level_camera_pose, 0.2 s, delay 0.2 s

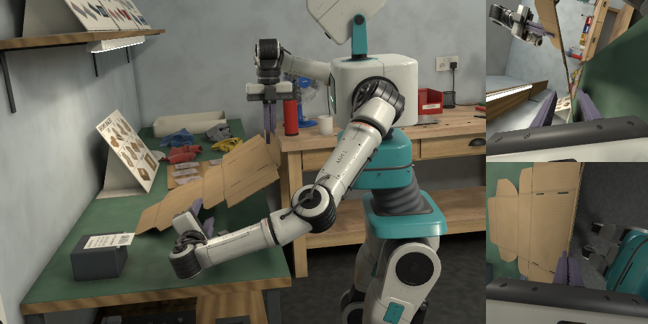R 52 333 1493, -5 100 -1, 100 5 6, 2. L -145 470 1290, 8 -7 99, 41 91 3, 50. Base. Camera 568, -2 26 97, 100 8 0
R513583623495600499600505506002 L464617573508493599541591503050 B500500500

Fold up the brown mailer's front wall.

R513583623495600499600505506000 L464618578508494600541591502046
